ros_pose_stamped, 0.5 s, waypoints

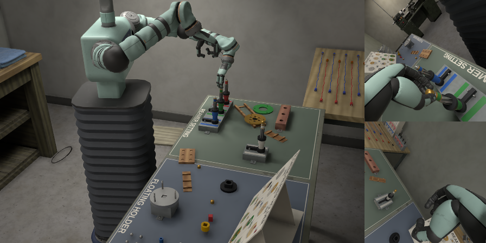R 457 -333 1392, 0 0 -100, 100 0 0, 14, tips 14 21 91, 14 58 92, 5 36 62. L 506 112 1080, 0 0 -100, 31 95 0, 6, tips 14 -31 104, 20 -49 105, 5 -49 105. Base. Camera 509 -1816 1952, -9 87 -49, 100 9 -3
right_pose: {position: {x: 0.4568, y: -0.3326, z: 1.3922}, orientation: {x: 0.707, y: 0.707, z: 0.001, w: 0.001}}
right_gripper: {position: 0.0140}
right_thumb: {thumb_x: 0.0142, thumb_y: 0.0207, thumb_z: 0.0908}
right_index: {index_x: 0.0143, index_y: 0.0581, index_z: 0.0920}
right_middle: {middle_x: 0.0052, middle_y: 0.0364, middle_z: 0.0620}
left_pose: {position: {x: 0.5057, y: 0.1117, z: 1.0797}, orientation: {x: -0.157, y: -0.988, z: 0.000, w: 0.001}}
left_gripper: {position: 0.0059}
left_thumb: {thumb_x: 0.0141, thumb_y: -0.0308, thumb_z: 0.1038}
left_index: {index_x: 0.0205, index_y: -0.0493, index_z: 0.1047}
left_middle: {middle_x: 0.0046, middle_y: -0.0493, middle_z: 0.1046}
base: {forward: 0.0000, left: 0.0000, turn_left: 0.000}

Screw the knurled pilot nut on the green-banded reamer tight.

right_pose: {position: {x: 0.4558, y: -0.3333, z: 1.3923}, orientation: {x: 0.707, y: 0.707, z: 0.002, w: 0.000}}
right_gripper: {position: 0.0145}
right_thumb: {thumb_x: 0.0143, thumb_y: 0.0199, thumb_z: 0.0906}
right_index: {index_x: 0.0143, index_y: 0.0582, index_z: 0.0919}
right_middle: {middle_x: 0.0052, middle_y: 0.0364, middle_z: 0.0621}
left_pose: {position: {x: 0.5052, y: 0.1112, z: 1.0808}, orientation: {x: 0.143, y: -0.990, z: -0.004, w: -0.001}}
left_gripper: {position: 0.0107}
left_thumb: {thumb_x: 0.0143, thumb_y: -0.0281, thumb_z: 0.1040}
left_index: {index_x: 0.0204, index_y: -0.0523, index_z: 0.1045}
left_middle: {middle_x: 0.0046, middle_y: -0.0524, middle_z: 0.1048}
